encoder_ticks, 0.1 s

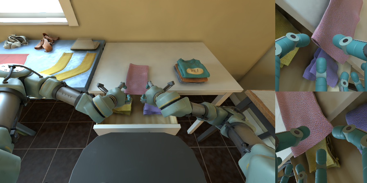R joints 51 29 -67 136 56 -120 -75, 491 -56 842, 75 22 -62, -60 -16 -78, 38, tips 0 -27 146, 23 13 147, -24 14 147. L joints 86 33 -113 138 43 -100 -47, 490 73 839, 79 -25 -57, 54 -16 82, 39, tips 0 28 147, 24 -14 147, -24 -14 147. Torso joints 261. Base. Head 0 49. Camera 103 0 1294, 66 0 -75, 0 -100 0
2624,2373,1290,3600,2688,681,1199,38,0,-27,146,23,13,147,-24,14,147,3023,2427,768,3623,2541,906,1512,39,0,28,147,24,-14,147,-24,-14,147,261,0,0,2048,2049,2602

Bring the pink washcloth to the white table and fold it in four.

2584,2391,1255,3596,2558,762,1153,38,0,-28,146,24,13,146,-23,13,146,3004,2411,747,3603,2509,909,1527,40,0,28,147,24,-14,147,-24,-14,147,262,0,0,2048,2047,2602
